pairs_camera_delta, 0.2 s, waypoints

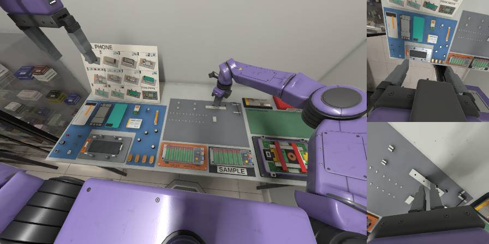R 193 -110 697, 0 53 85, 71 -60 37, 15. L -300 -179 330, 0 53 85, 99 10 -7, 94. Base. Head 7 58. Camera 1383, 0 -53 -85

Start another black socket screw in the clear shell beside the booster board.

R: position x=+0 y=+1 z=+2 rotation rx=+0.2 ry=+0.1 rz=-0.2 | L: position x=+0 y=+0 z=+0 | base forward=+1 left=+0 turn_left=+0.0
